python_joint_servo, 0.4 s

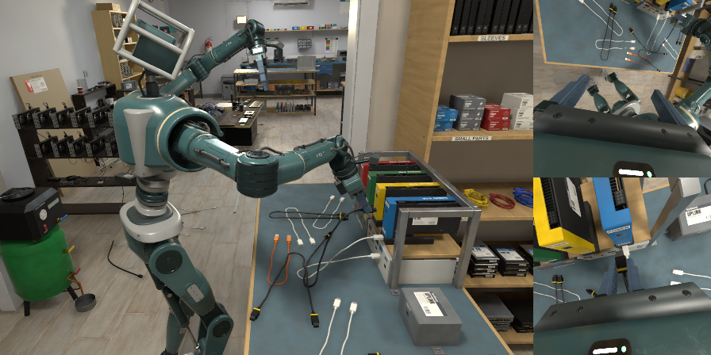R joints 62 91 -66 109 64 -69 59, 440 -523 1035, 41 -28 -87, -57 -82 0, 17. L joints 115 19 -75 70 -55 99 -153, 453 10 1330, -9 -43 -90, -59 -71 40, 110. Torso joints 461. Base. Camera -287 -1109 1514, 51 77 -39, 83 -56 -3
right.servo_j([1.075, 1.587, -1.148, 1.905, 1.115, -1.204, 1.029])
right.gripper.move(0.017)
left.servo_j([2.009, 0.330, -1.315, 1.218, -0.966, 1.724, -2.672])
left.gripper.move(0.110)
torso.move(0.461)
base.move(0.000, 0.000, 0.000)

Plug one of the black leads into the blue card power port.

right.servo_j([1.070, 1.570, -1.149, 1.873, 1.107, -1.195, 1.017])
right.gripper.move(0.000)
left.servo_j([2.009, 0.329, -1.315, 1.217, -0.966, 1.724, -2.673])
